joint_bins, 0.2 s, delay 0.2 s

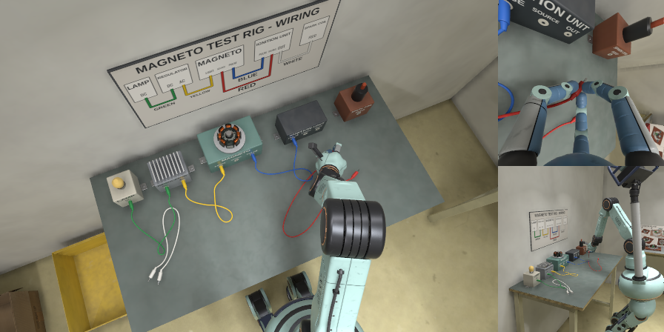R joints 27 26 126 24 -29 54, 453 -316 918, 53 -54 -65, -39 -84 38, 9, tips 0 -13 146, 9 5 144, -12 7 146. Torso joints 259. Base. Camera 179 115 2003, 29 -13 -95, -38 -93 1

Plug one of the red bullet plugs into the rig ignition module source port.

138 127 123 56 133 169 0 128 128 128 128 128 128 128 128 128 128 128 128 128
